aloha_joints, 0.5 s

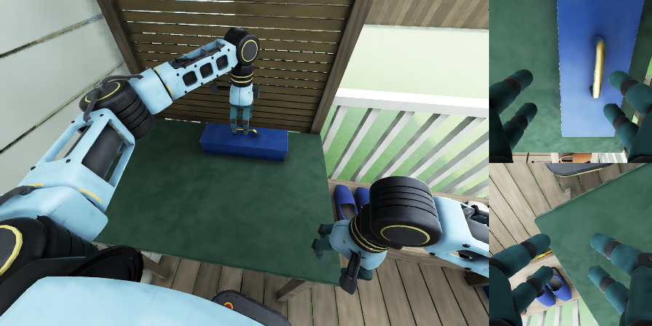R joints 74 46 -79 138 82 -98 12, 303 -111 920, 0 0 -100, 19 98 0, 36, tips 18 -26 131, 19 26 131, -19 26 131, -19 -26 131. L joints 88 34 -77 68 83 -100 -134, 583 232 980, 0 0 -100, 97 24 0, 69, tips 19 43 131, 19 -42 131, -19 -42 131, -19 42 131. Torso joints 668. Base. Head 23 50. Camera 125 30 1364, 59 25 -76, 39 -92 0
[1.528, 0.602, -1.344, 1.182, 1.455, -1.742, -2.332, 0.62, 0.019, 0.043, 0.131, 0.019, -0.042, 0.131, -0.019, -0.042, 0.131, -0.019, 0.042, 0.131, 1.298, 0.801, -1.381, 2.411, 1.430, -1.704, 0.206, 0.32, 0.018, -0.026, 0.131, 0.019, 0.026, 0.131, -0.019, 0.026, 0.131, -0.019, -0.026, 0.131, 0.668, 0.000, 0.000, 0.000, 0.399, 0.868]

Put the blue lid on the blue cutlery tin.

[1.560, 0.768, -1.326, 1.567, 1.563, -1.812, -2.101, 0.62, 0.019, 0.043, 0.131, 0.019, -0.044, 0.131, -0.019, -0.043, 0.131, -0.019, 0.043, 0.131, 1.298, 0.800, -1.381, 2.410, 1.430, -1.705, 0.205, 0.32, 0.018, -0.026, 0.131, 0.019, 0.026, 0.131, -0.019, 0.026, 0.131, -0.019, -0.026, 0.131, 0.668, 0.000, 0.000, 0.000, 0.397, 0.869]
